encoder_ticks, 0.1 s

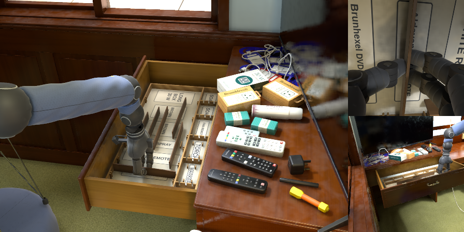R joints 101 47 -122 105 -59 3 75, 747 -296 722, 4 10 -99, 32 94 11, 0, tips 0 -9 176, 15 11 178, -15 10 178. Torso joints 595. Base. Camera 808 -1457 1823, 4 79 -61, 99 -10 -7
3203,2578,655,3239,1377,2077,2901,0,0,-9,176,15,11,178,-15,10,178,595,0,0,2048

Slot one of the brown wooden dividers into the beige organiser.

3209,2580,659,3242,1370,2082,2903,0,0,28,151,15,-19,161,-15,-20,161,595,0,0,2048
